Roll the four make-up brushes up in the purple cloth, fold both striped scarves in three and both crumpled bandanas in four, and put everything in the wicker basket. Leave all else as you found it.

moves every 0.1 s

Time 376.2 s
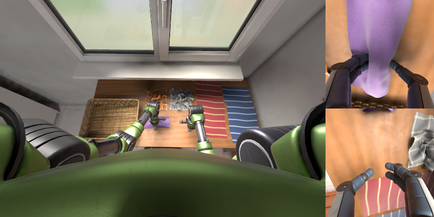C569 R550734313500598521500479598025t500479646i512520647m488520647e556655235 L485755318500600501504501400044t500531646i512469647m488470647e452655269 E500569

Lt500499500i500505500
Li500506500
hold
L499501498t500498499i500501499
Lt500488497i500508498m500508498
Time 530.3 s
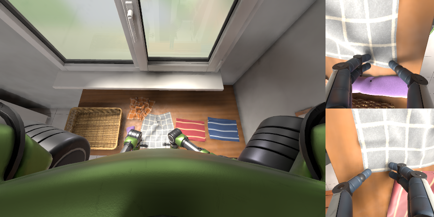C568 R521761278500598518496482598038t500472645i512528647m488528647e572653237 L451761278499598518482517403039t500529645i512472647m488473647e434650220 E500569

R502504481t500493502 L499504480
R501504483501501500500t500492502 L499504482
R501504486t500491502 L498504485
R501504490t500490502 L499504489t500509502
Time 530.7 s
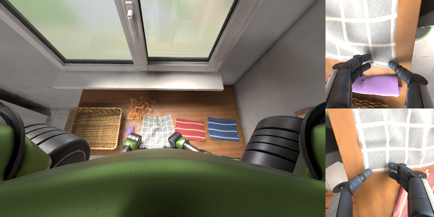C568 R521761272500598518497482598037t500474645i512528647m488528647e576653237 L451761272499598518482517403039t500528645i512472647m488473647e430648217 E500569

hold
Rt500489502 Lt500510502
hold
Rt500488502 Lt500511502
Rt500488502
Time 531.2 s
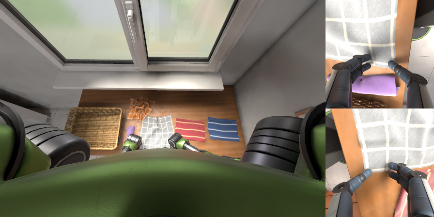C568 R521761271500598518497482598037t500473645i512528647m488528647e577652237 L451761271500598518482518403038t500527645i512472647m488473647e430648217 E500569

R502503498t500485502i500502500m500502500 Lt500514502i500498500m500497500
R502499499500500500500 L499500498t500515502
R501494500t500485501i500502500 L499494499499499499500m500498500
R500490504499501500500 L500489503498498499500t500513502
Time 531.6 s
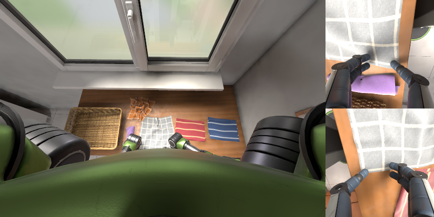C568 R521760271500598517497483598046t500466646i512529647m488529647e577652237 L451761271500598518482517403045t500533646i512471647m488470647e430648216 E500569

R499486508498501500500t500495500 L502486508498497499500t500505500
R499486515497501500500t500507500 L504486516497496499500t500493499
R498489522496501500500t500510499 L505489522497496499500t500490499
R496493529496501500500t500510499 L506493529496495499500t500491499
